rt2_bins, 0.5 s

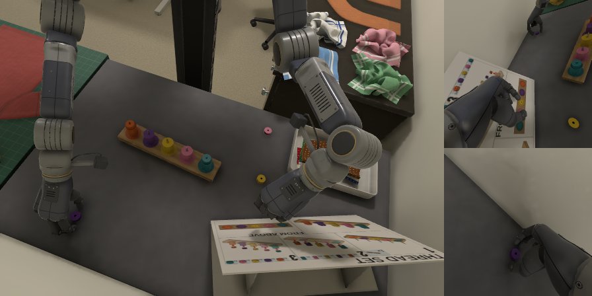R 677 -168 16, 3 0 -100, 100 -3 3, 40, tips 15 19 125, 23 74 126, 6 74 126, -10 40 66, -22 39 60. L 599 307 147, -11 2 -99, -64 76 8, 14, tips 15 -26 125, 15 -67 125, 6 -43 74, -10 -40 66, -21 -39 59. Base. Camera 819 173 740, -50 1 -87, -14 99 9

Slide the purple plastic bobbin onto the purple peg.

0 128 128 127 128 128 128 182 129 132 128 128 123 128 128 123 128 128 128 128 128 128 128 128 128 128 128 128 128 218 128 128 128 128 128 128 128 128 128 128 128 128 128 128 128 128 128 128
